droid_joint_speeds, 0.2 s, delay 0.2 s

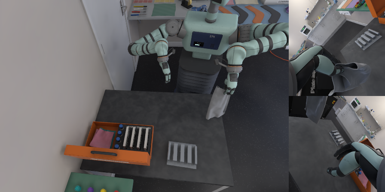R joints 49 61 -19 133 103 -111 74, 426 -184 222, 0 0 -100, 89 46 0, 36, tips 13 15 104, 18 64 105, 3 64 105. L joints 127 63 -101 109 108 -87 114, 523 146 307, 1 0 -100, -97 -25 0, 0, tips 12 -30 105, 17 -40 105, 3 -36 105. Torso joints 245. Base. Camera 1122 -34 1010, -54 -25 -80, -32 95 -8

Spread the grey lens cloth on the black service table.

[0.01, 0.01, -0.01, 0.02, 0.01, -0.01, 0.02, 0.56, 0.000, 0.000, 0.000, 0.000, 0.000, 0.000, 0.000, 0.000, 0.000, 0.01, 0.02, 0.00, 0.02, 0.00, 0.00, 0.01, 1.00, 0.000, 0.000, 0.000, 0.000, 0.000, 0.000, 0.000, 0.000, 0.000, 0.000, 0.092, -0.081, -0.40]
